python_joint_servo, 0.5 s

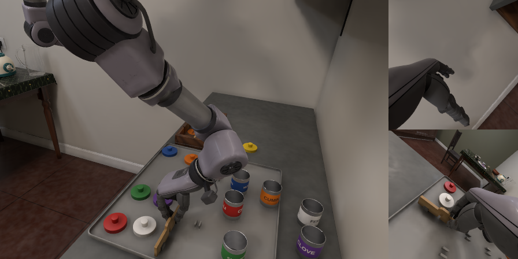R joints -36 41 82 76 -74 -141, 35 -461 35, 0 0 -100, -48 88 0, 4, tips 15 38 125, 21 56 126, 5 56 125, -11 40 66, -27 38 59. L joints -5 12 95 152 55 -158, 454 349 131, 1 45 -89, -96 -25 -14, 96, tips 15 12 123, 26 -105 124, 5 -106 125, -16 -106 122, -40 -102 103. Torso joints 702. Base. Camera -246 -786 503, 64 61 -47, 71 -70 5
right.servo_j([-0.622, 0.710, 1.431, 1.319, -1.298, -2.458])
right.gripper.move(0.004)
right.move_thumb(0.015, 0.038, 0.125)
right.move_index(0.021, 0.056, 0.126)
right.move_middle(0.005, 0.056, 0.125)
right.move_ring(-0.011, 0.040, 0.066)
right.move_little(-0.027, 0.038, 0.059)
left.servo_j([-0.089, 0.208, 1.661, 2.649, 0.961, -2.759])
left.gripper.move(0.096)
left.move_thumb(0.015, 0.012, 0.123)
left.move_index(0.026, -0.105, 0.124)
left.move_middle(0.005, -0.106, 0.125)
left.move_ring(-0.016, -0.106, 0.122)
left.move_little(-0.040, -0.102, 0.103)
torso.move(0.702)
base.move(0.000, 0.000, 0.000)

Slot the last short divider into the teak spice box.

right.servo_j([-0.707, 0.792, 1.547, 1.385, -1.260, -2.390])
right.gripper.move(0.000)
right.move_thumb(0.022, 0.080, 0.101)
right.move_index(0.019, 0.032, 0.114)
right.move_middle(0.005, 0.037, 0.114)
right.move_ring(-0.011, 0.040, 0.061)
right.move_little(-0.027, 0.038, 0.056)
